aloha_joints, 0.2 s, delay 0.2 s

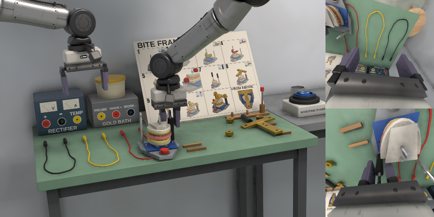R joints -40 0 -32 88 -25 -55 46, 3 -45 916, 0 -1 -100, 10 100 -1, 26. L joints -24 47 -70 125 -9 -74 79, -7 190 1054, 0 0 -100, 0 100 0, 94. Torso joints 745. Base. Camera -1326 369 1337, 93 -27 -26, -30 -95 -6
[-0.417, 0.825, -1.218, 2.179, -0.154, -1.290, 1.374, 1.00, -0.700, -0.009, -0.553, 1.530, -0.443, -0.959, 0.798, 0.28, 0.745, 0.000, 0.000, 0.000]

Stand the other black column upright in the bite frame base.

[-0.417, 0.824, -1.218, 2.179, -0.154, -1.290, 1.375, 1.00, -0.731, 0.000, -0.558, 1.604, -0.444, -1.000, 0.781, 0.28, 0.745, 0.000, 0.000, 0.000]
